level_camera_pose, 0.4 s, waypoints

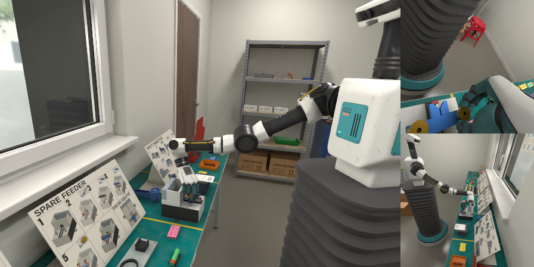R -19 549 890, 0 100 0, 54 0 -84, 19, tips 15 29 125, 24 64 126, 7 63 126, -10 40 66, -21 39 59. Base. Camera 1424, 1 27 96, 100 -4 0
R495637472500600500554500416019t500500500i500500500m500500500r500500500l500500500 B500500500

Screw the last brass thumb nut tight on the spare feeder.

R495637473500600500551500414002t503521492i498489495m499492494r500500497l500500497
